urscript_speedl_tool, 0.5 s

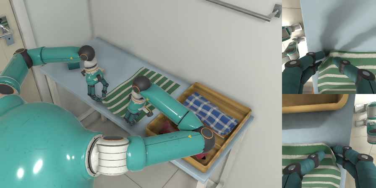R -23 942 853, -13 98 15, -66 3 -75, 16, tips 0 -17 146, 12 16 147, -12 16 146. L -185 941 993, 19 98 -12, 66 -3 75, 16, tips 0 17 146, 12 -16 147, -12 -16 147. Base. Camera 966, 1 68 73, 100 -1 0

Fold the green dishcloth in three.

speedl(in_tool([0.000, 0.035, -0.003, -0.05, 0.04, 0.01]), a=5) # right
rq_move(222) # right
set_thumb([0.000, 0.000, 0.000]) # right
set_index([0.000, 0.000, 0.000]) # right
set_middle([0.000, 0.000, 0.000]) # right
speedl(in_tool([-0.001, -0.036, -0.001, 0.05, 0.04, -0.01]), a=5) # left
rq_move(222) # left
set_thumb([0.000, 0.000, 0.000]) # left
set_index([0.000, 0.000, 0.000]) # left
set_middle([0.000, 0.000, 0.000]) # left
set_base([0.000, 0.000, 0.000])
